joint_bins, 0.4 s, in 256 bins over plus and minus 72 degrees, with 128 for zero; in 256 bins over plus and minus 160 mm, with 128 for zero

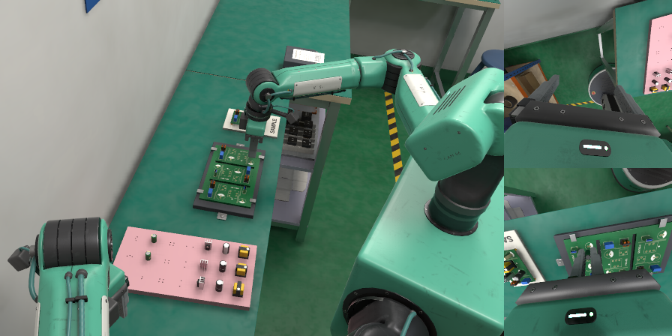R joints 90 62 -95 108 -92 85 -156, 551 -339 61, 0 0 -100, -38 93 0, 11. L joints 109 75 -90 122 104 -103 49, 440 375 224, 0 0 -100, 0 -100 0, 110. Torso joints 543. Camera 109 632 915, 31 -69 -65, -86 -49 11

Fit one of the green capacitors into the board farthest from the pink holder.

126 128 128 128 127 126 128 0 128 128 128 128 128 128 128 255 128
